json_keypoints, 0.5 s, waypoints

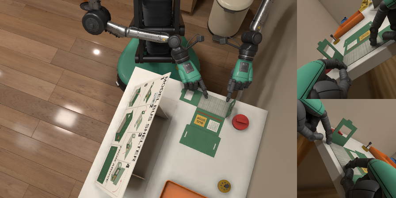R 415 170 -16, 35 17 -92, 82 43 39, 0, tips 33 78 94, 29 110 121, 6 40 64, -10 38 59, -22 38 55. L 418 323 -17, 38 -8 -92, -90 21 -38, 0, tips 33 -79 94, 28 -111 121, 5 -40 64, -10 -38 59, -22 -37 55. Base. Camera 820 31 1049, -31 -5 -95, -3 100 -5
{"right": {"points": [373.9, 149.1, 95.1, 407.2, 165.8, -19.4, 423.6, 174.3, -11.7], "thumb": [32.9, 77.6, 94.3], "index": [29.2, 110.0, 121.2], "middle": [5.7, 40.1, 64.0], "ring": [-10.0, 37.5, 58.8], "little": [-22.0, 37.7, 54.7]}, "left": {"points": [373.2, 332.5, 93.6, 409.3, 324.8, -21.0, 427.3, 320.7, -13.3], "thumb": [32.9, -78.5, 94.5], "index": [28.3, -111.1, 121.2], "middle": [5.3, -40.2, 63.8], "ring": [-9.7, -38.0, 58.7], "little": [-22.0, -37.2, 54.9]}, "base": [0.0, 0.0, 0.000]}

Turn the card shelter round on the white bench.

{"right": {"points": [356.6, 128.3, 92.5, 387.7, 145.4, -22.6, 403.8, 154.7, -15.1], "thumb": [33.0, 77.5, 94.3], "index": [28.7, 103.6, 123.2], "middle": [5.7, 40.6, 64.4], "ring": [-10.1, 37.6, 58.7], "little": [-21.7, 37.8, 55.0]}, "left": {"points": [359.5, 309.0, 92.7, 395.4, 302.8, -22.1, 413.5, 299.1, -14.5], "thumb": [32.9, -78.4, 94.5], "index": [28.2, -106.4, 122.9], "middle": [5.3, -40.2, 63.7], "ring": [-9.7, -38.0, 58.5], "little": [-21.5, -36.6, 54.7]}, "base": [0.0, -0.1, 0.000]}
